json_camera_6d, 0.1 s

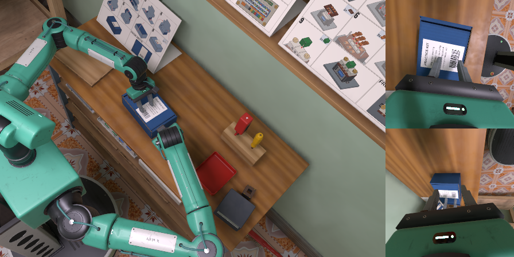R -108 27 1401, -16 -3 99, -78 62 -11, 56. L -196 -94 1522, 10 65 76, -77 54 -35, 40. Base. Camera 1446, 13 -43 -89
{"right": {"position": [-0.108, 0.027, 1.401], "rotation": [0.607, 0.785, 0.126, -0.778, 0.619, -0.110], "gripper": 0.056}, "left": {"position": [-0.196, -0.094, 1.522], "rotation": [0.634, 0.545, -0.549, -0.767, 0.535, -0.354], "gripper": 0.040}, "base": [0.000, 0.000, 0.000]}

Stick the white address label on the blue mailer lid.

{"right": {"position": [-0.108, 0.027, 1.400], "rotation": [0.607, 0.784, 0.126, -0.777, 0.620, -0.108], "gripper": 0.056}, "left": {"position": [-0.220, -0.130, 1.501], "rotation": [0.627, 0.550, -0.551, -0.770, 0.545, -0.332], "gripper": 0.047}, "base": [0.000, 0.000, 0.000]}
